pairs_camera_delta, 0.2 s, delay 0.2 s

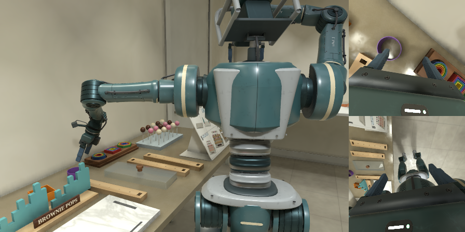R 293 -216 1087, 1 98 21, 98 2 -17, 110. L -433 185 1248, -41 89 22, 7 -21 97, 89. Base. Camera 527, -2 -98 -21

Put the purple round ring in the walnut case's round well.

R: position x=+0 y=+0 z=+0 rotation rx=+0.1 ry=+0.0 rz=+0.0 | L: position x=-17 y=+26 z=-47 rotation rx=-0.2 ry=+2.9 rz=-2.4 | base forward=+0 left=+0 turn_left=+0.0
